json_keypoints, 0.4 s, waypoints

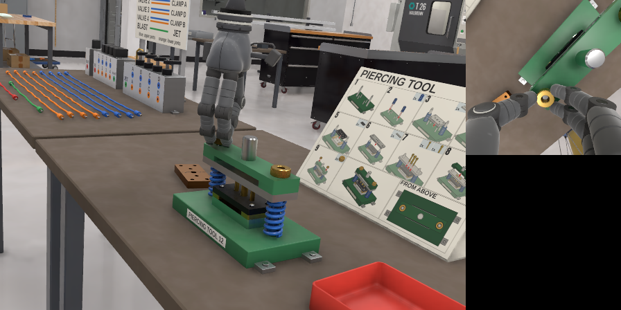R 790 -172 150, 0 1 -100, -67 -75 -1, 20, tips 0 -21 176, 15 20 177, -15 21 178. Base. Camera 427 -1002 360, 41 87 -27, 91 -40 10
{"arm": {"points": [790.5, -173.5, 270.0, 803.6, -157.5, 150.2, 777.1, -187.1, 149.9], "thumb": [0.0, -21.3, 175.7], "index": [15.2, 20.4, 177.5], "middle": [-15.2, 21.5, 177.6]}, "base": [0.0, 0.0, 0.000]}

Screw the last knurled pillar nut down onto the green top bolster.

{"arm": {"points": [789.0, -174.5, 270.6, 801.2, -173.0, 150.6, 776.5, -173.3, 150.6], "thumb": [0.0, -13.6, 173.3], "index": [15.2, 15.6, 176.1], "middle": [-15.2, 16.3, 175.8]}}
